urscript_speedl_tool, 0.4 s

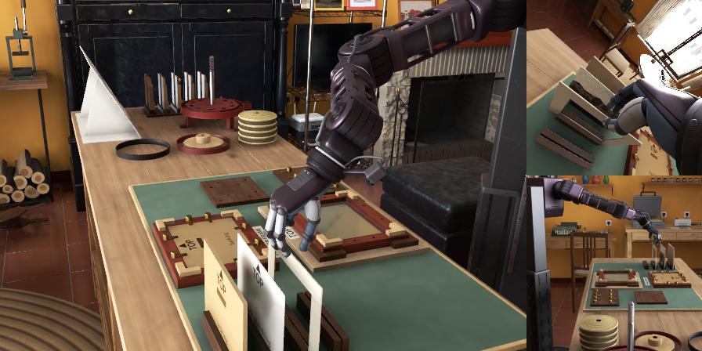R 53 393 749, 0 100 0, -94 0 -35, 17, tips 13 24 104, 20 54 106, 5 54 105, -8 34 56, -18 33 51. Base. Camera 568, 1 35 94, 100 -2 0

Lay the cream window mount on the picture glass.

speedl(in_tool([-0.002, 0.001, 0.021, 0.00, 0.00, 0.00]), a=5)
rq_move(202)
set_thumb([0.000, 0.000, 0.000])
set_index([0.000, 0.000, 0.000])
set_middle([0.000, 0.000, 0.000])
set_ring([0.000, 0.000, 0.000])
set_little([0.000, 0.000, 0.000])
set_base([0.000, 0.000, 0.000])
